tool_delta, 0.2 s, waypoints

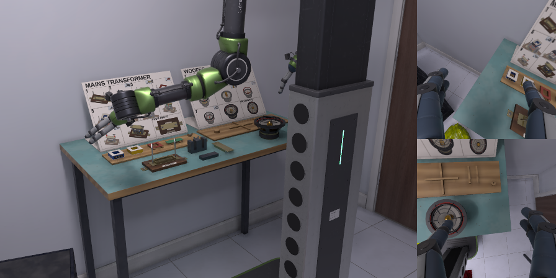R 370 449 1858, -9 94 33, 82 -12 56, 120, tips 0 -69 145, 12 68 147, -12 67 147. L -348 468 1353, -63 61 47, 53 -10 84, 126, tips 0 75 145, 12 -74 147, -12 -74 147. Base. Camera 659, 0 35 94, 100 1 0

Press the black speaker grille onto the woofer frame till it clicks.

done
